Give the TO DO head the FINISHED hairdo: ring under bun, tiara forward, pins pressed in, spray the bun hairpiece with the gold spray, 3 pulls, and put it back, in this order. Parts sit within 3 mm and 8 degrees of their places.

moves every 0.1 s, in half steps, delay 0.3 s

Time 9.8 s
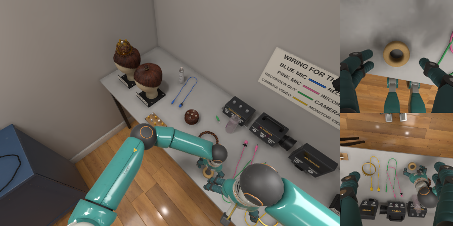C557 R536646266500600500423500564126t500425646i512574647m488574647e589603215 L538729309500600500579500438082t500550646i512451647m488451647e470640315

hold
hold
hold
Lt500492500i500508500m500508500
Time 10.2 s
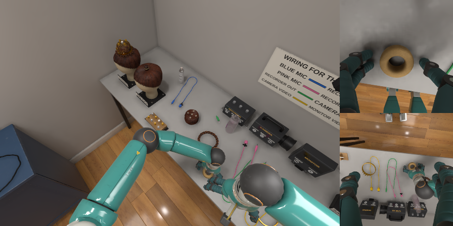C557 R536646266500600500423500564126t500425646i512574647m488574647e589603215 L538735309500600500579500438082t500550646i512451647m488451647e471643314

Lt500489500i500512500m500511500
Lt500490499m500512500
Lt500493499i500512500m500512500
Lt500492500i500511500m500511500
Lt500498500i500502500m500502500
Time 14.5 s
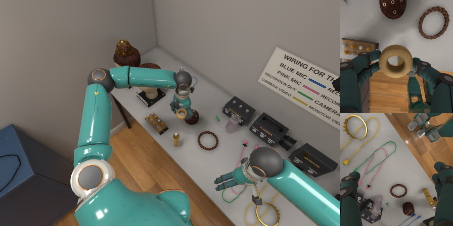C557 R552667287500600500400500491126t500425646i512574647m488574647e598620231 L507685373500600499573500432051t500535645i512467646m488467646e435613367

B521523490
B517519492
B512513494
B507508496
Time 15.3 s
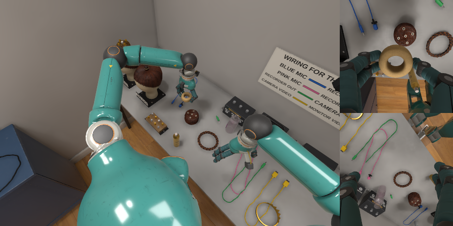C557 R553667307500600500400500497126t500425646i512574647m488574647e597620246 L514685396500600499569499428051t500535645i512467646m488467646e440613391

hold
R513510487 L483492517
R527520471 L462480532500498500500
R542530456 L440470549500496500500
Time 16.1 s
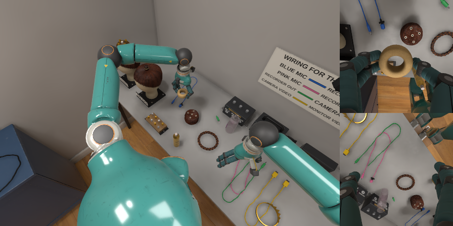C557 R560672300500600500400500497126t500425646i512574647m488574647e600624234 L505680403500600499570499429051t500535645i512467646m488467646e430611389

R553538443 L423460566500496500500
R542532456 L423464568502494500500
R531522470 L421464568502494502500e467488486
R517512485 L421464568500494502500e479486489
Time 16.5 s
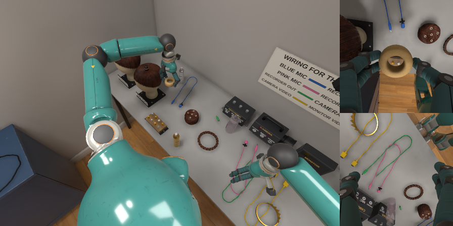C557 R573681287500600500400500497126t500425646i512574647m488574647e600627215 L488672417500600499573499431051t500535645i512467646m488467646e418609386

L421464568500494500500
R500500500 L421474568500494500500
L425486564500494500500
L444504549
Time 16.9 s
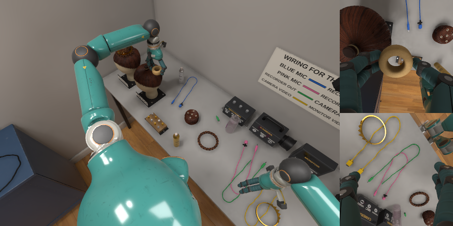C557 R578685281500600500400500497126t500425646i512574647m488574647e599627209 L471664432500600499576499435051t500535645i512467646m488467646e413607384

L465520530502496502500
L485518513
L496506504
hold
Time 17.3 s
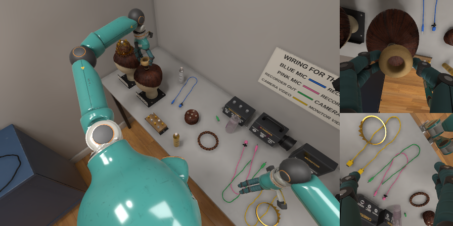C557 R578685281500600500400500497126t500425646i512574647m488574647e599627209 L457662444501600499578499438051t500535645i512467646m488467646e412609384

hold
hold
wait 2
L502500498
hold
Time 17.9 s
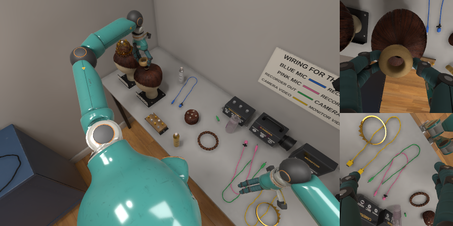C557 R578685281500600500400500497126t500425646i512574647m488574647e599627209 L456664445500600500579500438051t500535645i512467646m488467646e412609384

L500500500
hold
L500502500
L506510500
L512520499
L510526499
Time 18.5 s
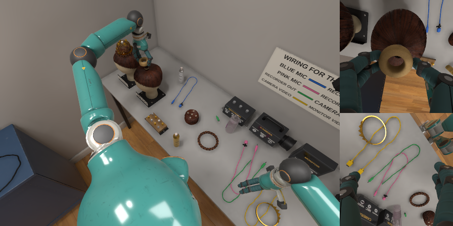C557 R578685281500600500400500497126t500425646i512574647m488574647e599627209 L456664444500600500579500438051t500535645i512467646m488467646e412609384

L504526500500500498500
L500526500
L498528500
L500528500
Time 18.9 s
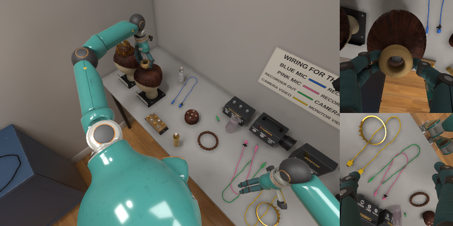C557 R578685281500600500400500497126t500425646i512574647m488574647e599627209 L458669444500600500579500438051t500535645i512467646m488467646e413610385

L500524500
L500514500
hold
L500502500
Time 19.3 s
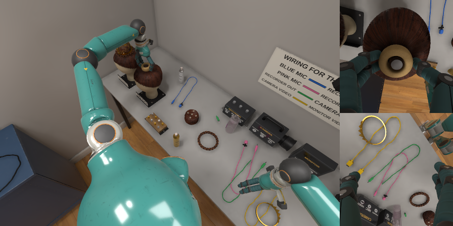C557 R578685281500600500400500497126t500425646i512574647m488574647e599627209 L458675444500600500579500438051t500535645i512467646m488467646e412612385

R500500500
Lt500493499i500505500m500505500
Lt500498500i500502500m500502500
Lt500501500i500499500m500499500
Lt500502500i500498500m500498500
Lt500503500i500496500m500496500
Lt500504500i500495500m500495500
Lt500512500i500486500m500485500
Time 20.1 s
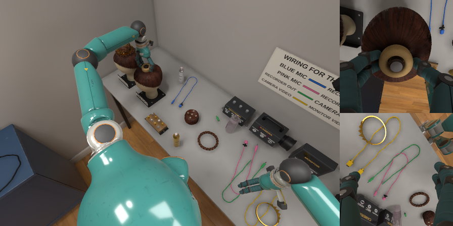C557 R578685281500600500400500497126t500425646i512574647m488574647e599627209 L458675444500600500579500438053t500537646i512466646m488467646e412612385

Lt500519500i500475500m500474500
Lt500517500i500472499m500471499
Li500476497m500475497
Li500492499m500492499
Li500504501m500504501
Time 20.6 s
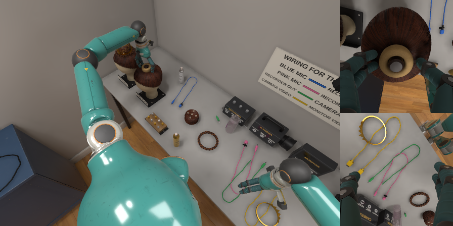C557 R578685281500600500400500497126t500425646i512574647m488574647e599627209 L458675444500600500579500438084t500551646i512450647m488450647e412612385

L500494500i500508502m500509502
L500474500i500507501
L502448498
L510424491504500498500m500502500
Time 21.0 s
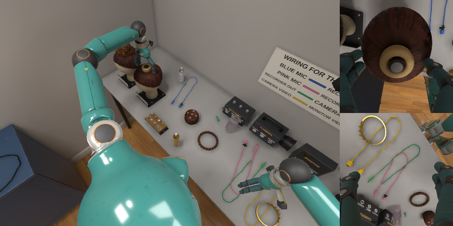C557 R578685281500600500400500497126t500425646i512574647m488574647e599627209 L457675444500600500579500438103t500557646i512438646m488437646e412612385

L523420481506500496500
L548452457508500494500
L571496438510500493500
L581528434510500493500
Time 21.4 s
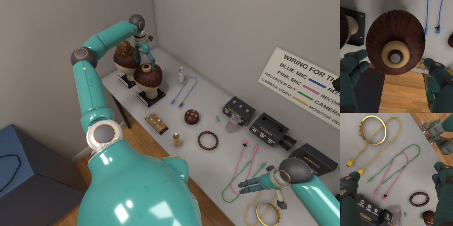C557 R578685281500600500400500497126t500425646i512574647m488574647e599627209 L459663443502600502579500439098t500558646i512443647m488443647e411608384

L579544434508500494500e502498502
L579552436506500494500e512500505
L577552436506500494500e520502509
L577554436506500494500
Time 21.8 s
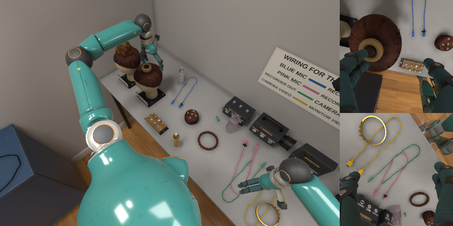C557 R578685281500600500400500497126t500425646i512574647m488574647e599627209 L474663431506599509579500438098t500558646i512443647m488443647e410607383

L577554436508500494500
L577556436508500494500
L577554436506500494500
L575556438506500494500
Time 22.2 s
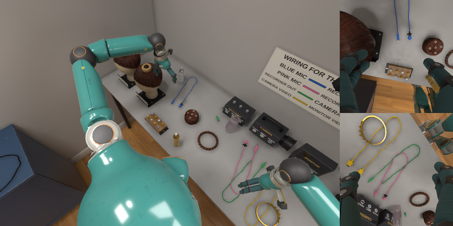C557 R578685281500600500400500497126t500425646i512574647m488574647e599627209 L491674417511599514579500438098t500558646i512443647m488443647e416609385

L573560440508500494500
L569568444508500494500
L561578449508500494500e569534514
L550588459508498494500e563538511
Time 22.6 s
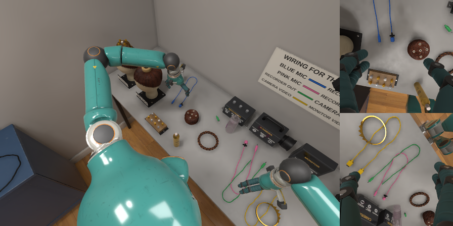C557 R578685281500600500400500497126t500425646i512574647m488574647e599627209 L507686404515597519579500438098t500558646i512443647m488443647e428613389

L537592470508498494500e552546507
L521578483506500494500
L508562492504500496500
L502534498
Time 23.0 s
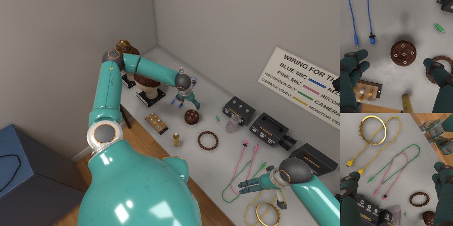C557 R578685281500600500400500497126t500425646i512574647m488574647e599627209 L520704394518595524579500439098t500558646i512443647m488443647e441622392

hold
hold
hold
L500500500
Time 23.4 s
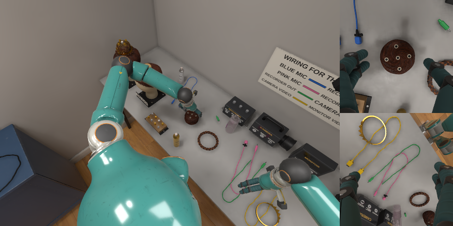C557 R578685281500600500400500497126t500425646i512574647m488574647e599627209 L521715392521594527579500439098t500558646i512443647m488443647e444627392

L500504500
L504518500
L506534500
L506546500
L504550502
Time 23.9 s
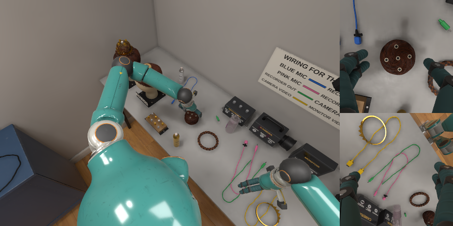C557 R578685281500600500400500497126t500425646i512574647m488574647e599627209 L522716392521594527579500439098t500558646i512443647m488443647e444628392

L502546500
L500538500
L500522500
L500508500
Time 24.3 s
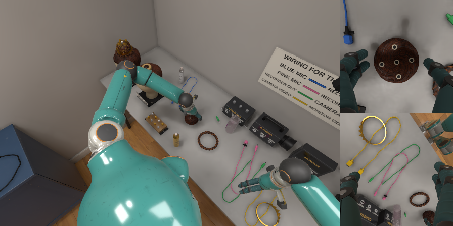C557 R578685281500600500400500497126t500425646i512574647m488574647e599627209 L523726392521594527579500439098t500558646i512443647m488443647e447634392

hold
hold
Lt500493500i500508500m500508500
Lt500489500i500512500m500512500
Li500512500m500512500
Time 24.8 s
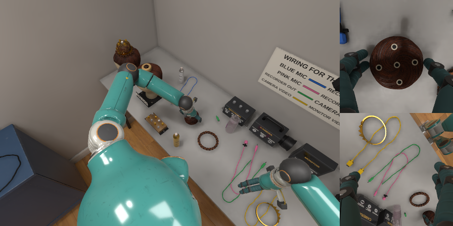C557 R578685281500600500400500497126t500425646i512574647m488574647e599627209 L523729392521594527579500439098t500558646i512443647m488443647e448636392

Lt500493500i500512500m500512500
Lt500505500i500499500m500501500
Lm500499500
Lt500503500i500498500
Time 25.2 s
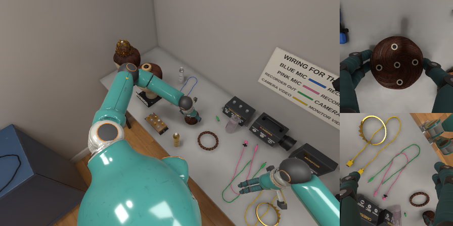C557 R578685281500600500400500497126t500425646i512574647m488574647e599627209 L523729392521594527579500439082t500551646i512453647m488452647e448636392

Lt500498500i500503500m500502500
hold
Lt500493500i500503500
Lt500496500i500501500m500501500
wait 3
L500486500
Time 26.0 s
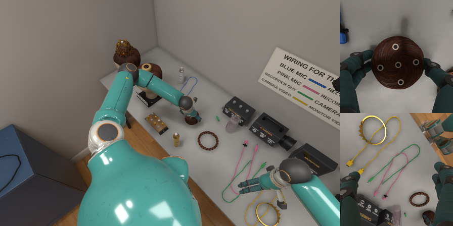C557 R578685281500600500400500497126t500425646i512574647m488574647e599627209 L523729392521594527579500439083t500553646i512453647m488452647e448636392

L500464500e494472502
L500438500500502500500e488456503
L498420500500504500500e480450501
L496404502500506500500e472444497
L490394507500508500500e464440496
L481392515500510500500
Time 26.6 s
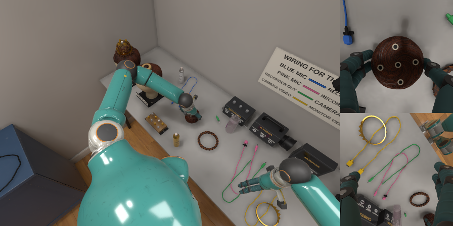C557 R578685281500600500400500497126t500425646i512574647m488574647e599627209 L523720392521594527578500438083t500552646i512453647m488452647e445628392

L467398524500510502500
L458402534500510500500
L446412543500510500500
L435424551500510500500
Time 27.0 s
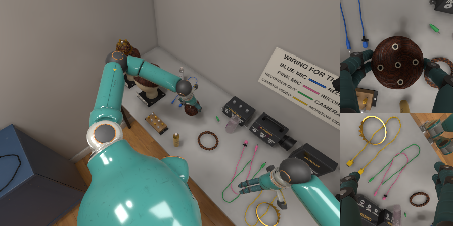C557 R578685281500600500400500497126t500425646i512574647m488574647e599627209 L520697394523594525574500433082t500552646i512453647m488452647e435616391

L427436558500510502500
L423444562500508502500
L423446564500508500500
L423446564500508500500
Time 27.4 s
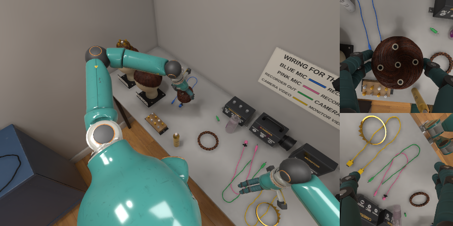C557 R578685281500600500400500497126t500425646i512574647m488574647e599627209 L507679404525594524569500428082t500552646i512453647m488452647e417610386

L421448562500510500500
L421448562500510500500
L421448564500508500500
L421448564500508502500
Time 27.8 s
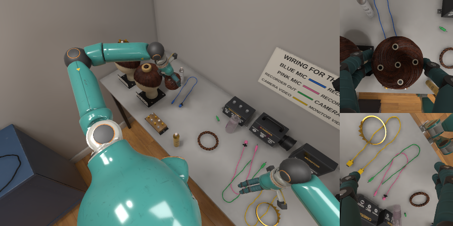C557 R578685281500600500400500497126t500425646i512574647m488574647e599627209 L491668418526594522565500424082t500552646i512453647m488452647e403607380

L421450564500510502500
L421462564500512500500
L419478566500512500500
L433502556500510500500
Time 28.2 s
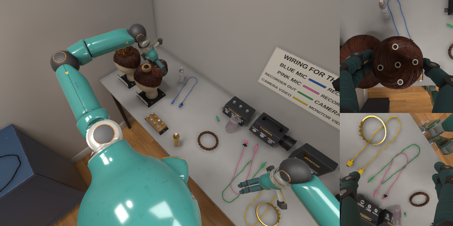C557 R578685281500600500400500497126t500425646i512574647m488574647e599627209 L474656431527594520560500420082t500552646i512453647m488452647e397606375

L460530532500508502500
L485536515502506502500
L496520504
hold
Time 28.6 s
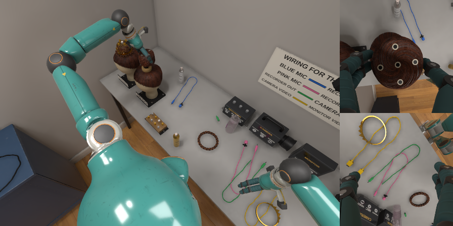C557 R578685281500600500400500497126t500425646i512574647m488574647e599627209 L458654443529594517553499415082t500552646i512453647m488452647e396607375

hold
hold
L502504502496500504500
L506508504494500508500
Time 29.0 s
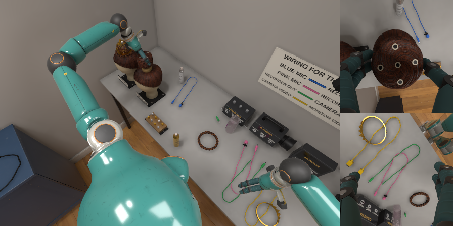C557 R578685281500600500400500497126t500425646i512574647m488574647e599627209 L457658444529594517552500414082t500552646i512453647m488452647e395607374

L508510506493500512500
L508510506493500512500e533498518
L508510506493502510500
L506508504494502508500
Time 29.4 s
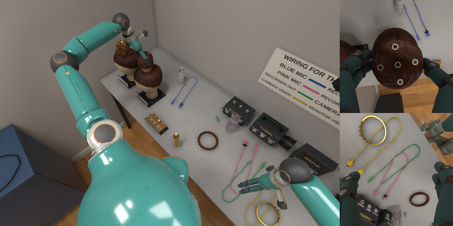C557 R578685281500600500400500497126t500425646i512574647m488574647e599627209 L458659445524596514552500414082t500552646i512453647m488452647e399608377

L500514502496500506500
L500516502
L498514500
L498512498
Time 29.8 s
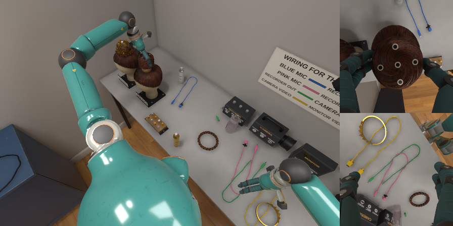C557 R578685281500600500400500497126t500425646i512574647m488574647e599627209 L459662446518598510551499414082t500552646i512453647m488452647e404607380

L496508496504500496500
L494506496506500492500
L492504496507500488500
L494504496507500486500
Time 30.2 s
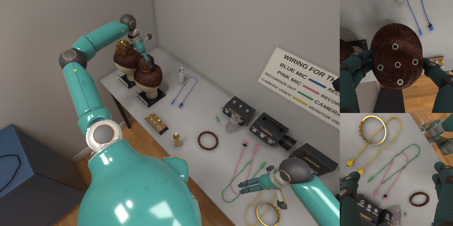C557 R578685281500600500400500497126t500425646i512574647m488574647e599627209 L459664446518598511551500414082t500552646i512453647m488452647e403608379

L496506496507500486500
L496510496507500490500
L498518498504500494500
L500522500
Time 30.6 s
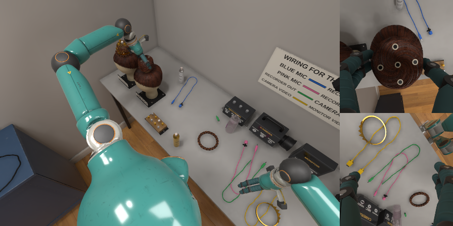C557 R578685281500600500400500497126t500425646i512574647m488574647e599627209 L457665445528595516551500414082t500552646i512453647m488452647e397608376

L500516500
L500506500
hold
hold
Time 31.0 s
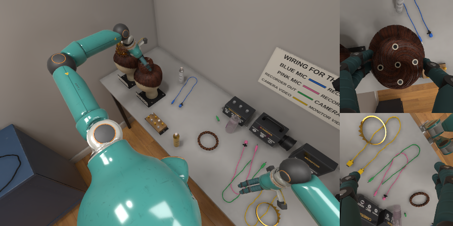C557 R578685281500600500400500497126t500425646i512574647m488574647e599627209 L457669445530594517551500414082t500552646i512453647m488452647e395608375

hold
Lt500499500
Li500501500m500501500
Lt500501500i500499500m500499500
Lt500503500i500497500m500497500
Lt500504500i500496500m500496500
Lt500505500i500495500m500495500
Lt500511500i500487500m500488500
Lt500518500i500480500m500482500
Lt500515500i500484500m500486500
Li500488500m500488500
